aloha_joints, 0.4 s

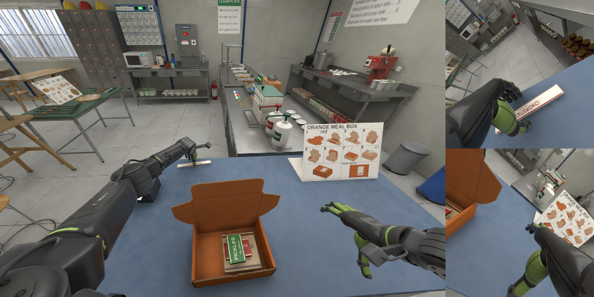R joints 41 78 -50 137 56 -62 41, 378 -247 158, -1 0 -100, 94 35 -1, 96, tips 15 -36 106, 21 130 107, 4 130 108, -13 131 104, -31 125 83. L joints 65 29 -70 37 45 -49 48, 688 380 23, -1 -1 -100, -88 -48 1, 54, tips 15 -12 124, 21 -82 125, 4 -82 125, -12 -83 122, -27 -84 109. Torso joints 445. Base. Camera 107 25 627, 76 23 -61, 29 -96 0
[1.141, 0.512, -1.224, 0.654, 0.778, -0.859, 0.832, 0.57, 0.015, -0.012, 0.124, 0.021, -0.082, 0.125, 0.004, -0.082, 0.125, -0.012, -0.083, 0.122, -0.027, -0.084, 0.109, 0.723, 1.370, -0.865, 2.396, 0.972, -1.077, 0.709, 1.00, 0.015, -0.036, 0.106, 0.021, 0.130, 0.107, 0.004, 0.130, 0.108, -0.013, 0.131, 0.104, -0.031, 0.125, 0.083, 0.445, 0.000, 0.000, 0.000]

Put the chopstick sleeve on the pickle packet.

[1.127, 0.489, -1.222, 0.608, 0.773, -0.825, 0.824, 0.41, 0.015, -0.020, 0.124, 0.021, -0.073, 0.125, 0.004, -0.073, 0.125, -0.012, -0.073, 0.122, -0.027, -0.077, 0.109, 0.723, 1.367, -0.866, 2.393, 0.973, -1.078, 0.707, 1.00, 0.015, -0.036, 0.107, 0.021, 0.129, 0.107, 0.004, 0.130, 0.108, -0.013, 0.131, 0.104, -0.030, 0.125, 0.083, 0.445, 0.000, 0.000, 0.000]
